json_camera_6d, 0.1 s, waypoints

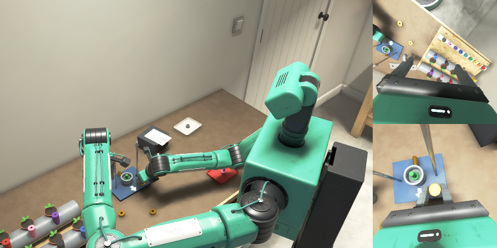R -199 244 1791, -44 36 82, 73 -38 56, 32. L -283 211 1323, -7 79 61, -41 54 -74, 110. Base. Camera 1346, 7 -79 -61
{"right": {"position": [-0.199, 0.244, 1.791], "rotation": [-0.515, -0.852, 0.098, 0.735, -0.379, 0.563], "gripper": 0.032}, "left": {"position": [-0.283, 0.211, 1.323], "rotation": [0.910, 0.301, -0.286, -0.410, 0.537, -0.738], "gripper": 0.110}, "base": [0.000, 0.000, 0.000]}

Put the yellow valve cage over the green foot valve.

{"right": {"position": [-0.213, 0.209, 1.759], "rotation": [-0.514, -0.852, 0.098, 0.735, -0.379, 0.563], "gripper": 0.028}, "left": {"position": [-0.284, 0.211, 1.323], "rotation": [0.910, 0.302, -0.286, -0.410, 0.536, -0.738], "gripper": 0.110}, "base": [0.000, 0.000, 0.000]}
